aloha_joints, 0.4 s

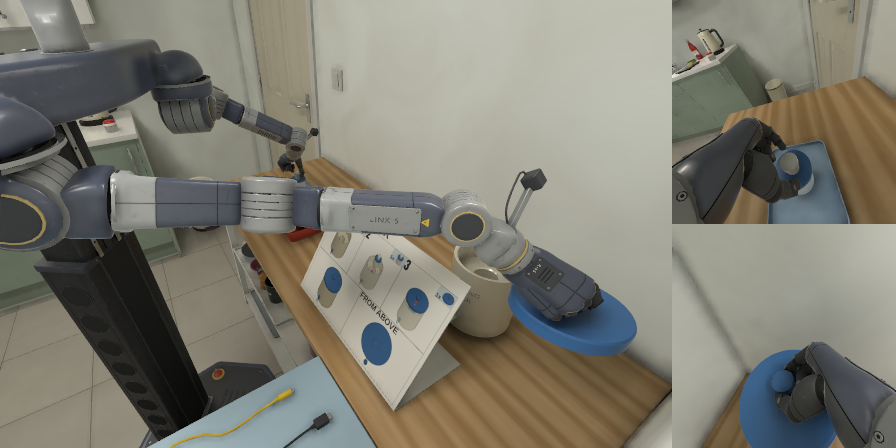R joints -25 76 66 33 -71 -36 69, 826 -116 285, 56 41 -72, 59 -81 0, 8, tips 12 32 122, 16 65 125, 6 44 63, -10 43 56, -22 41 51. L joints 103 79 -119 76 40 -73 143, 199 717 105, 15 27 -95, 78 -62 -5, 30, tips 15 -15 125, 15 -78 126, 7 -43 74, -10 -40 66, -21 -39 60. Torso joints 652. Base. Camera 499 -521 678, -10 83 -55, 100 9 -3
[1.792, 1.382, -2.080, 1.322, 0.706, -1.268, 2.505, 0.31, 0.015, -0.015, 0.125, 0.015, -0.078, 0.126, 0.007, -0.043, 0.074, -0.010, -0.040, 0.066, -0.021, -0.039, 0.060, -0.435, 1.326, 1.153, 0.582, -1.239, -0.632, 1.199, 0.08, 0.012, 0.032, 0.122, 0.016, 0.065, 0.125, 0.006, 0.044, 0.063, -0.010, 0.043, 0.056, -0.022, 0.041, 0.051, 0.652, 0.000, 0.000, 0.000]

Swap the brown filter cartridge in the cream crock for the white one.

[1.778, 1.371, -2.104, 1.299, 0.703, -1.247, 2.523, 0.07, 0.015, -0.031, 0.125, 0.016, -0.058, 0.126, 0.007, -0.043, 0.073, -0.010, -0.040, 0.066, -0.021, -0.039, 0.060, -0.436, 1.326, 1.153, 0.585, -1.238, -0.633, 1.197, 0.00, 0.021, 0.070, 0.102, 0.025, 0.017, 0.097, 0.006, 0.045, 0.063, -0.010, 0.043, 0.056, -0.021, 0.041, 0.051, 0.652, 0.000, 0.000, 0.000]
